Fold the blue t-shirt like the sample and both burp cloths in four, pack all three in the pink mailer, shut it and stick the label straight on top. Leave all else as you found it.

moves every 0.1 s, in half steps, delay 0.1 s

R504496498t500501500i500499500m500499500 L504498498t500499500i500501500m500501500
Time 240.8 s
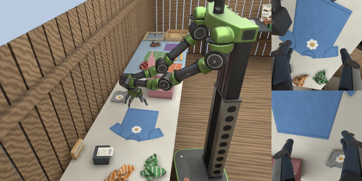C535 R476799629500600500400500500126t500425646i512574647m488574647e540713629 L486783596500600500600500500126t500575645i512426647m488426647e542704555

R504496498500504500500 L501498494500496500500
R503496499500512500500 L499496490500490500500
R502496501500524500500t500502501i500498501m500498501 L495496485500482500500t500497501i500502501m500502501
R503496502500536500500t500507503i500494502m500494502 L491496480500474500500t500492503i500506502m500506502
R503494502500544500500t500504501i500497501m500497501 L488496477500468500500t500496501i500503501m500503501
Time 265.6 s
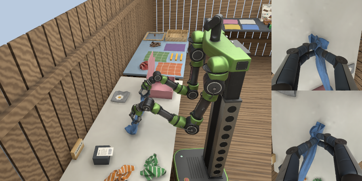C535 R501792632475597506595523520000t500493642i512508644m488508644e608783628 L481792553475597507421476556000t500506641i512492644m488493644e585780523

R552544487499496497500 L550546486
R552544487 L550546486499500497500
R552546487501496498500 L550546486
R552546487502496497500 L553546486499500497500
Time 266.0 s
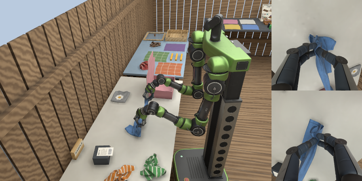C535 R509799630476597506595522522000t500493642i512508644m488508644e619782628 L489799551476597506420477556000t500506641i512492644m488493644e594782521

R550546486 L553546486499500497500
R550546486499496497500 L552546487
R552546487499496497500 L550546486499500497500
R553546486499494497500 L550544486499500497500
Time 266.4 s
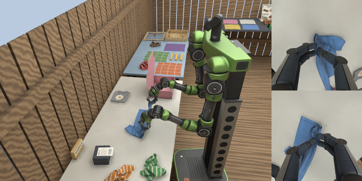C535 R518807628478597506595520524000t500493642i512508644m488508644e630780628 L497807549478597506420478556000t500506641i512492644m488493644e605783518

R553546486 L552544487
R553546486499496497500 L552544487499500497500
R553544486499496497500 L553544486
R552544487500494496500 L553544486499500497500
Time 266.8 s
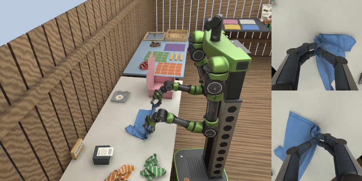C535 R526815626479598505595519527000t500493642i512508644m488508644e640776629 L506815547479598506420480556000t500506641i512492644m488493644e614782516

R552542487 L553544486499498497500
R552544487500494496500 L553544486498500496500
R553544486500492496500 L553544486498500496500
R553544486500492496500 L553544486498500496500
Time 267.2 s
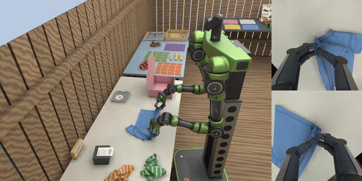C535 R535822624481598505594516530000t500493642i512508644m488508644e648773630 L514822545481598505419482556000t500506641i512492644m488493644e623781515

R553540486500492496500 L552542487
R547534489 L545534488499500497500
R536528491501494498500 L536526491
R522518495 L522516495
